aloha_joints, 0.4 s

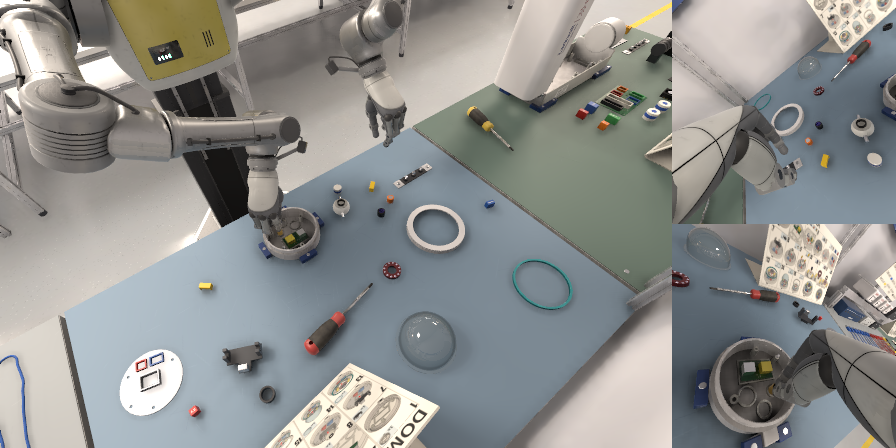R joints 87 23 -99 100 -122 91 -39, 522 -20 40, 1 1 -100, 77 -63 0, 0, tips 17 41 135, 18 54 135, 7 47 80, -11 43 71. L joints 90 84 -104 127 -132 51 -98, 514 301 143, 0 0 -100, -100 0 0, 13, tips 15 -30 134, 17 -71 135, 7 -47 80, -11 -43 71. Torso joints 783. Base. Camera 1014 -154 705, -50 31 -81, 57 82 -4
[1.565, 1.468, -1.816, 2.223, -2.302, 0.882, -1.711, 0.13, 0.015, -0.030, 0.134, 0.017, -0.071, 0.135, 0.007, -0.047, 0.080, -0.011, -0.043, 0.071, 1.522, 0.397, -1.733, 1.742, -2.129, 1.594, -0.687, 0.00, 0.017, 0.041, 0.135, 0.018, 0.054, 0.135, 0.007, 0.047, 0.080, -0.011, 0.043, 0.071, 0.783, 0.000, 0.000, 0.000]

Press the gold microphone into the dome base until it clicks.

[1.564, 1.465, -1.817, 2.218, -2.299, 0.881, -1.713, 0.13, 0.015, -0.030, 0.134, 0.017, -0.071, 0.135, 0.007, -0.047, 0.079, -0.011, -0.043, 0.071, 1.504, 0.386, -1.746, 1.722, -2.146, 1.581, -0.687, 0.00, 0.019, 0.050, 0.133, 0.020, 0.050, 0.134, 0.007, 0.047, 0.080, -0.011, 0.043, 0.070, 0.783, 0.000, 0.000, 0.000]
